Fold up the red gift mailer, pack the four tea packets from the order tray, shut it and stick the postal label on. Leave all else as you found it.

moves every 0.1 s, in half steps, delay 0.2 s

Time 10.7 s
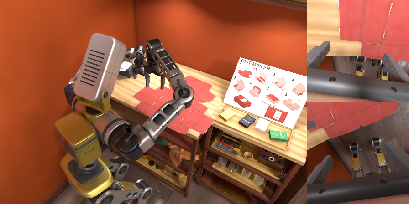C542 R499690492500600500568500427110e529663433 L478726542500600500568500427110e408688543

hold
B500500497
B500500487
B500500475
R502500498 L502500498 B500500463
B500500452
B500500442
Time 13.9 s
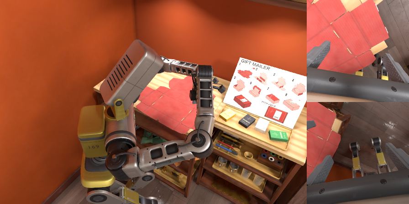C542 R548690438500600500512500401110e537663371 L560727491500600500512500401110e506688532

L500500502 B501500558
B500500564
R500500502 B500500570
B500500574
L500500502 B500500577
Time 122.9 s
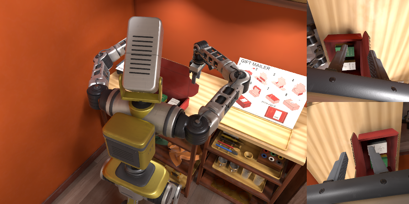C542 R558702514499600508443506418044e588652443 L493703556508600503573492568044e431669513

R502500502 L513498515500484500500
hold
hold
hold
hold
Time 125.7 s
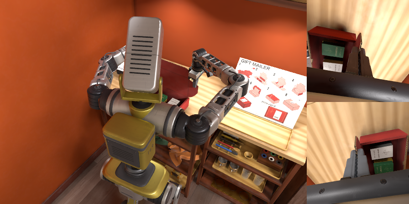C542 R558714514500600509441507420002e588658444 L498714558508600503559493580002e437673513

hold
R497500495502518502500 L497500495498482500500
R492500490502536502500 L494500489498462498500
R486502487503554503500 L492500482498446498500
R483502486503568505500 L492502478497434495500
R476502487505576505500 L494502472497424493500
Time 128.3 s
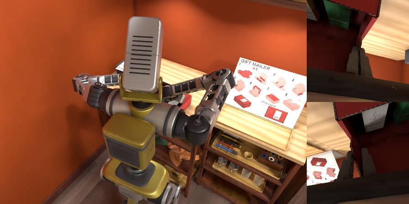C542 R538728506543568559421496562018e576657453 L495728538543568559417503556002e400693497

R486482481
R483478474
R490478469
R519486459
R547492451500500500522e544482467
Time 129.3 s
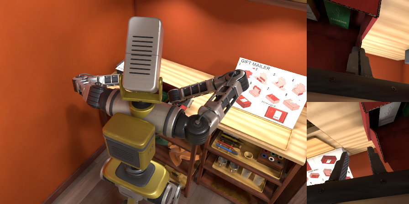C542 R546722490537570561422488561040e589652442 L495728538543568559417504556002e400693497

R483486511510496586500e565542379
R483482513508496586500e546540391
R485480513507496583500e529530412
R487480512504496577500e515518438
R488482508502494568500e506502464
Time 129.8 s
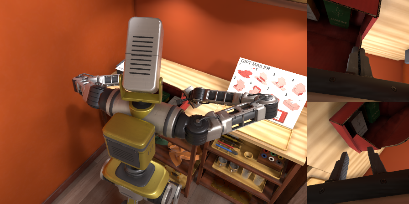C542 R543718492480570568453432556040e609661411 L495728538543568559417504556002e400693497

R486484507502492558500e499466496
R492486509501496543500e485424530
R500488510502500529500e479416540
R501492506501498523500e480440535
R500494502499496522500e486472526
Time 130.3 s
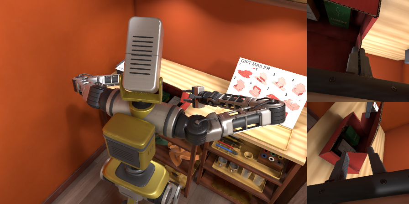C542 R540713494442545568497416554040e610655405 L495728538543568560417503556002e400693497

R496494501499496524500
R495492503499496524500e500508508
R495492503498494528500e502520509
R493484505497490551500e505546513
R488480508496486567500e506572518
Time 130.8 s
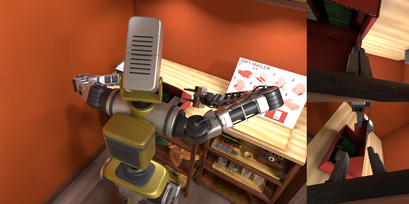C542 R540711495431531566515417554040e607648412 L495728538543568560417503556002e400693497

R482482517498490549500
R472486525499496524500
R463492531500498508500
R463498529
R478500518
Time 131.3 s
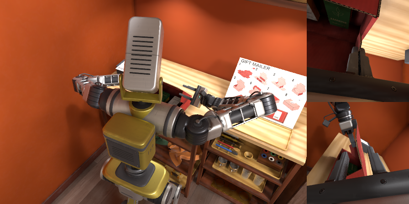C542 R535707499419501559542430558040e607660418 L495728538543568560417503556002e400693497

R493500505500500500460
hold
hold
hold
hold
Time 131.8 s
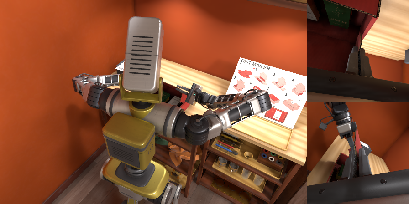C542 R530706503419500559542430558002e605662422 L495728538543568560417503556002e400693497

hold
L500502500500500500516
hold
hold
hold
L498496498
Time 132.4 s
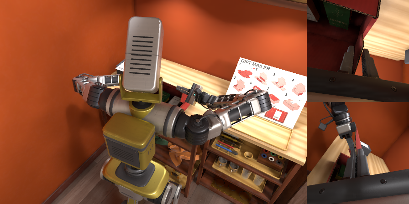C542 R530706503419500559543430558002e605662422 L495728537543568560417503556018e400693497

L492488490
L484482480
L479478475
L471478482
L453486508
L440490532499502504512
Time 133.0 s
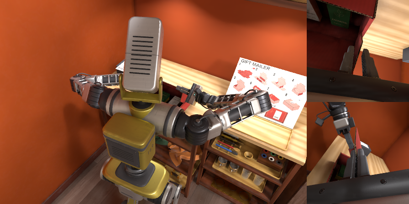C542 R530706503419500559543430558002e605662422 L493725534543568560417503556018e397691496

L448476542497510514500
L469458540496520526500
L494444527494534540500
L514436513489546553500
L523432505486554554500
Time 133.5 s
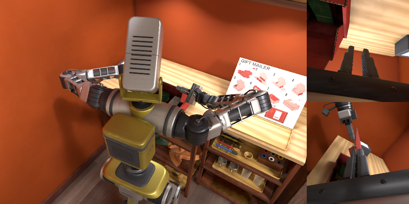C542 R530706503419500559543430558002e605662422 L480718541540573555422496562018e388682493

L524434503485558552500
L524440501482562547500
R498502500503500497500 L531452497478564544540
R497508495515500487500 L548480486475564540540e603454536
R493514492529500478500e503506495 L565508475472564535540e603448526
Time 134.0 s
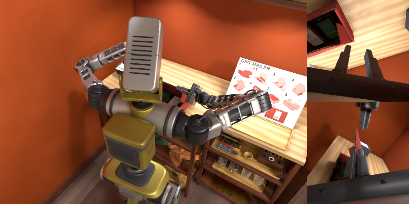C542 R530706503419500559543430558002e605662422 L485700543521594528470479593030e409674508

R492522488544500467500e506526489 L576528469471564531540e605456515
R492528488556500457500 L581540464468566526500e616456504
R494534490563500452500 L581544464463566521500e630478495
R495534493568502451500 L575540467464558515500e622492483
R495534493563502452500 L540554474478534508500e566506488
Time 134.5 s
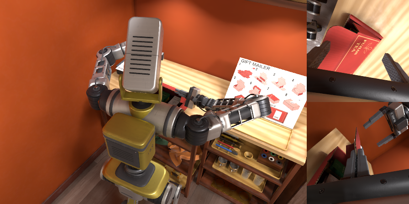C542 R528711500419500559523408531002e606668420 L503703536496600494535507594110e439661514

R499532496559500455500 L505562485e504522499
R500528502556500459500 L488562489e478534508
R503524505551500462500 L490558492e478530506
R505522505549500463500 L493550492
R505524505548502465500 L494542490502500498489
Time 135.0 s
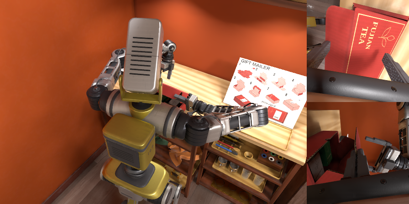C542 R527720499419500559482405474002e605678418 L512717529485597480557525578110e454665512

R506518510544502468500 L498526498505500495500
R506512510539500472500 L500516502507500495486
R506508510534500475500 L502512502507500495500
R505504507529500480500 L502512502505500497500
R503500505517500487500 L500510502502500498500
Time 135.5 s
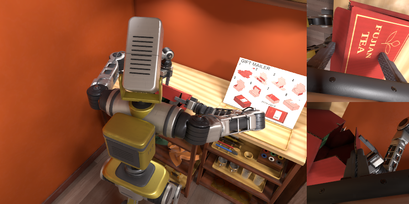C542 R529725501419500559456434440002e604684418 L511727528488598484558520579091e450669513

R500498502507500495515
R500498500502500498508 L498506500
R504502499
R517502489
R529502480
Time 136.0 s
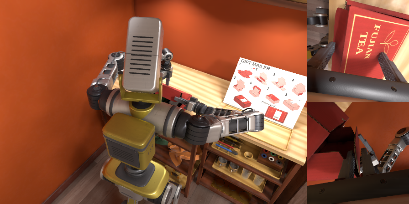C542 R529725502419500559450447431009e604686418 L511728529490599487558516580091e449669513

R544500468
R549500463 L500506500500500500493
R543500470 L502506502
R529502480 L501508504502500498488
R514500491 L503510505505500497500
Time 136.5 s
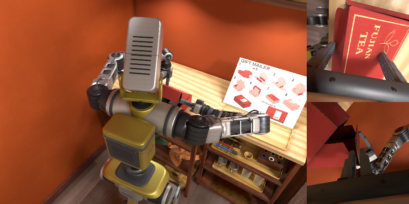C542 R537726497420500559449447432010e607682411 L511728529490599487558516580091e448669513

L503510505507500495492
L503510507505500495500
L503510507505500497500
hold
hold
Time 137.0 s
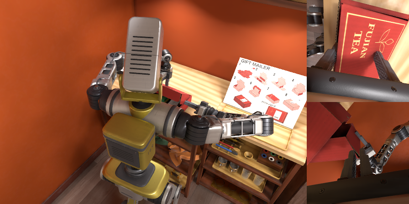C542 R542726493419500559450447432010e608681408 L512729530495600492559510580072e446669513

L500506500500500500504
L498510498505500497500
L495514495512498492500
L493518492517498487500
L495522493517500485500
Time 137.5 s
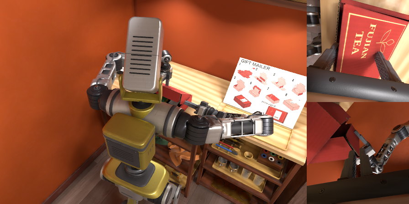C542 R542726493419500559450447432010e608681408 L512730530496600495559506581076e445670513

L495524495519500488500
L497526495519500488500
L497524497517500489500
L497520497510500492511
L493512492496500501500
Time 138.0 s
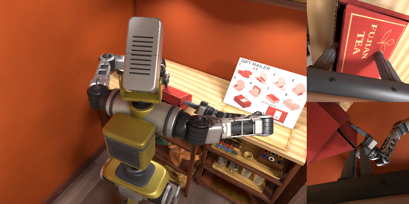C542 R542726493419500559450447432010e608681408 L511735528509599514558483580076e435672514

L492504488483500511512
L489506483478500516500
L489506483480500516500
L490512488483502513500
L495516493486502509500
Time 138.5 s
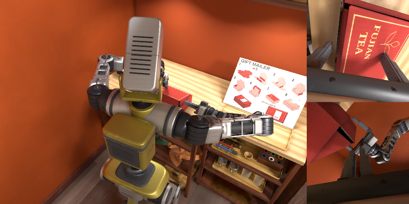C542 R542726493419500559450447432010e608681408 L510737526507599509558488581100e435672513

L497520495
L497522497
L498520498
L498516498
L498512498
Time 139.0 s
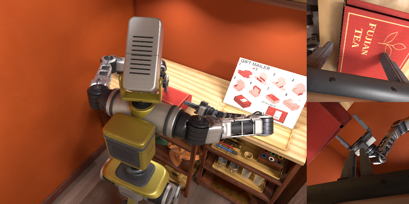C542 R542726493419500559450447432010e608681408 L508740524501600501559499581100e437674513

hold
L498498498
L498478498
L500452500
L500434500
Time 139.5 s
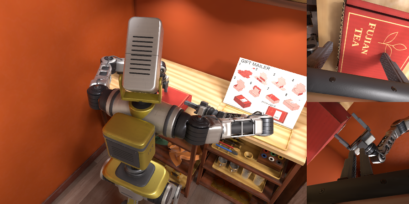C542 R542726493419500559450447432010e608681408 L508741524501600501559498581100e437674513

L500444500
L500464500
L500482502
hold
L500500500
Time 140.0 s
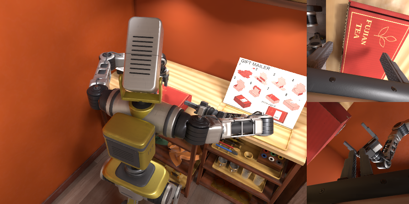C542 R542726493419500559450447432010e608681408 L508728524500600500559500581100e437669514

hold
R500500502502502498490 L498500502498496500460
R502498517512510480500 L481500514493480492460
R505496536523520460500 L463498531487460483460
R506494548530524445500 L448498544480444477462
